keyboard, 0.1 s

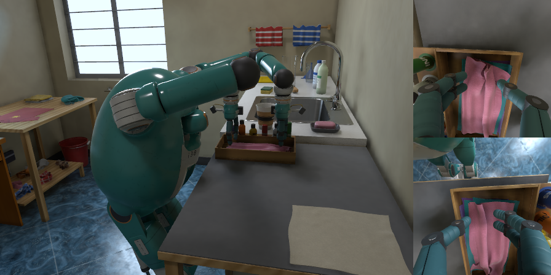R 82 454 1206, 0 100 3, 25 -3 97, 39, tips 0 -29 146, 12 28 147, -12 28 147. L 273 452 1177, 1 100 1, -25 2 -97, 53, tips 0 35 145, 12 -35 147, -12 -35 147. Base. Camera 524, -1 35 94, 100 4 0

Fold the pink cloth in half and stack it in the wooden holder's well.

R> a2 f3 x13 thumb 0 0 -1 L> d1 f2 s3 x21 thumb 0 -3 0 index 0 3 0 middle 0 3 0
